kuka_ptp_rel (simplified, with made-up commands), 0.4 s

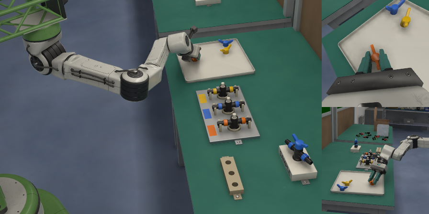R joints 69 84 -96 110 68 -42 -161, 950 -103 827, 63 36 -69, 49 -87 0, 26. Torso joints 237. Base. Camera -158 -1506 1886, 43 68 -60, 80 -59 -8

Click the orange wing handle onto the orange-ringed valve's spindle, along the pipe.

PTP_REL {A1 4.10, A2 3.90, A3 3.96, A4 3.59, A5 0.72, A6 -3.75, A7 6.14}
GRIP(15.7)
SET_torso({t1 0.8})
